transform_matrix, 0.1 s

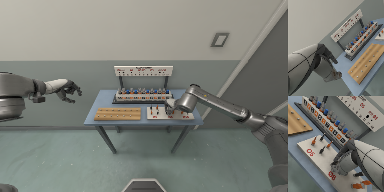R 560 -165 34, 2 0 -100, 96 27 2, 5, tips 16 35 134, 17 65 136, 7 47 80, -11 43 71. L 506 362 231, 19 -7 -98, -92 33 -21, 18, tips 15 -27 134, 17 -75 136, 7 -47 80, -11 -44 71. Base. Head 0 43. Camera 137 1 593, 72 0 -69, 0 -100 0
right matrix: -0.267 0.964 0.015 0.560 0.964 0.267 0.002 -0.165 -0.002 0.015 -1.000 0.034; gripper: 0.005; thumb: 0.016 0.035 0.134; index: 0.017 0.065 0.136; middle: 0.007 0.047 0.080; ring: -0.011 0.043 0.071
left matrix: -0.332 -0.923 0.195 0.506 -0.943 0.325 -0.066 0.362 -0.003 -0.206 -0.979 0.231; gripper: 0.018; thumb: 0.015 -0.027 0.134; index: 0.017 -0.075 0.136; middle: 0.007 -0.047 0.080; ring: -0.011 -0.044 0.071
base: 0.000 0.000 0.000
head: 0.000 0.758

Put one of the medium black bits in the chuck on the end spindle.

right matrix: -0.266 0.964 0.018 0.560 0.964 0.266 0.003 -0.165 -0.002 0.018 -1.000 0.030; gripper: 0.000; thumb: 0.016 0.039 0.134; index: 0.018 0.061 0.135; middle: 0.007 0.048 0.080; ring: -0.011 0.043 0.072
left index: 0.017 -0.074 0.136
head: -0.001 0.756
